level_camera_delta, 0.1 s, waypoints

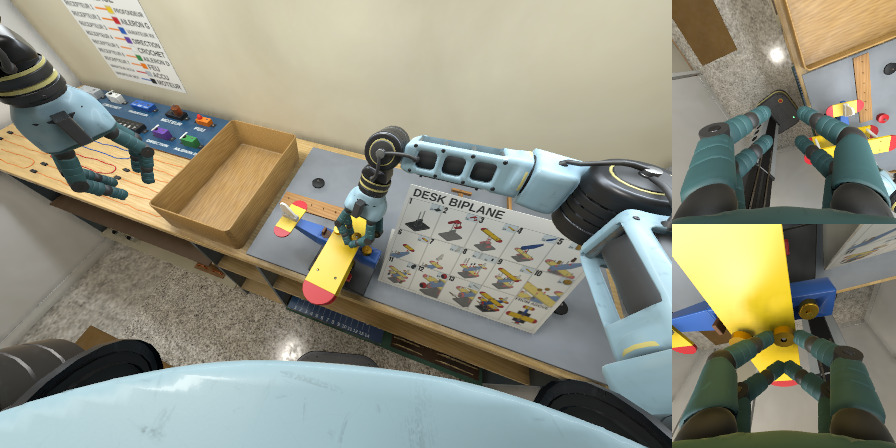R 42 482 269, -22 92 -31, 81 0 -58, 16, tips 18 -16 131, 19 16 131, -19 6 127, -19 -5 127. L -330 276 263, 0 100 0, 66 0 75, 26, tips 19 21 131, 19 -21 131, -19 -21 131, -19 21 131. Base. Head 5 57. Camera 692, 0 84 54, 100 0 0

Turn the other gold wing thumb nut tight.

R496500510500584501486t500514495i500478489m500488494r500511493 L500500501500500500501t500500500i500499500m500501500r500500500 B500500500 E498500
